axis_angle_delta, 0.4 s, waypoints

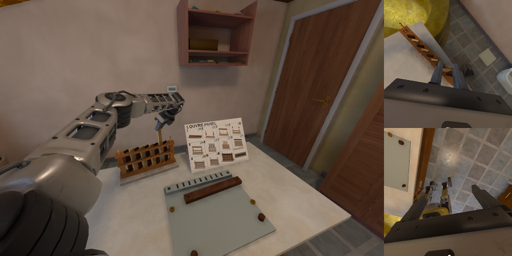R 320 -220 411, 0 0 -100, 0 -100 0, 110. L 504 614 283, -11 60 -79, 99 17 -1, 24. Base. Head 39 25. Camera 112 58 584, 70 57 -42, 63 -78 0

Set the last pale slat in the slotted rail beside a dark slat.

right position: 0.0 0.0 0.0
left position: 0.0 0.0 -3.5; rotation: -0.85 -0.25 -0.46 0.1; gripper: 1.7
base: 0.0 0.0 0.0
